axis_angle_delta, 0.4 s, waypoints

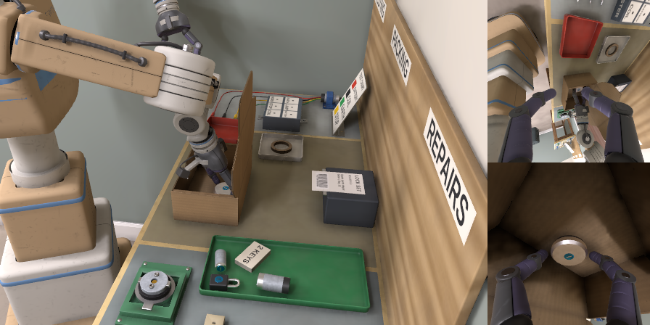R 418 -116 822, 32 12 -94, -36 93 0, 67, tips 0 -42 146, 0 41 146. L 379 192 1010, 14 -51 -85, 92 -24 30, 40, tips 0 29 146, 0 -28 146. Base. Camera 227 -957 1463, 22 80 -55, 96 -26 1

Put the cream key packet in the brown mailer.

right position: 0.0 0.0 0.3; gripper: 7.0; thumb: 0.0 -0.2 0.0; index: 0.0 0.2 0.0
left position: 0.0 0.0 0.0; rotation: 0.99 -0.15 -0.04 0.1; gripper: 4.0; thumb: 0.0 0.0 0.0; index: 0.0 0.0 0.0
base: 0.0 0.0 0.0
